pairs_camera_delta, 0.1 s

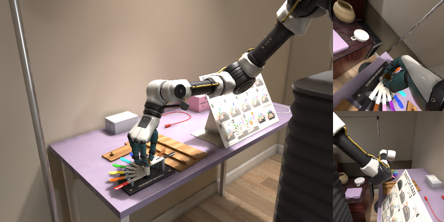R -61 153 856, 2 94 34, -55 30 -78, 17, tips 16 30 123, 24 61 125, 6 65 126, -10 40 60, -21 40 54. Base. Camera 508, -1 -94 -34

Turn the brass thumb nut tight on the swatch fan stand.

position x=-1 y=-1 z=+2 rotation rx=+0.5 ry=+22.9 rz=+8.7 grip=-15 thumb thumb_x=+0 thumb_y=+11 thumb_z=-3 index index_x=-1 index_y=-7 index_z=-3 middle middle_x=+0 middle_y=-12 middle_z=-5 ring ring_x=+0 ring_y=+1 ring_z=-2 little little_x=+0 little_y=+0 little_z=-2 | base forward=+0 left=+0 turn_left=+0.0
